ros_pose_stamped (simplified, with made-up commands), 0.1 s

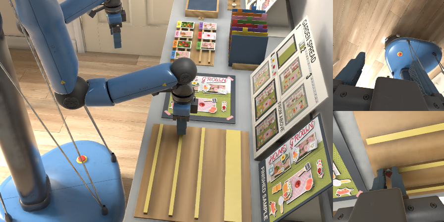R 431 -262 25, 0 0 -100, -35 -94 0, 16. L 301 290 36, 0 0 -100, 0 -100 0, 94. Base. Camera 168 -1175 953, 17 72 -67, 97 -23 0
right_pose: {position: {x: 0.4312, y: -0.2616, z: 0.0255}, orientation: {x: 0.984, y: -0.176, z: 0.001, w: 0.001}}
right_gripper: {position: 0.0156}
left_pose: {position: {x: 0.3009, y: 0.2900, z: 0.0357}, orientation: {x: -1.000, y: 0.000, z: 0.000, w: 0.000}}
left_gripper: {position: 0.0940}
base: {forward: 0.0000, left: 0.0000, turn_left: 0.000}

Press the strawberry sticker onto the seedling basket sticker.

right_pose: {position: {x: 0.4372, y: -0.2496, z: 0.0382}, orientation: {x: 0.982, y: -0.189, z: 0.001, w: 0.001}}
right_gripper: {position: 0.0087}
left_pose: {position: {x: 0.3009, y: 0.2900, z: 0.0358}, orientation: {x: -1.000, y: 0.000, z: 0.000, w: 0.000}}
base: {forward: 0.0000, left: -0.0002, turn_left: 0.000}
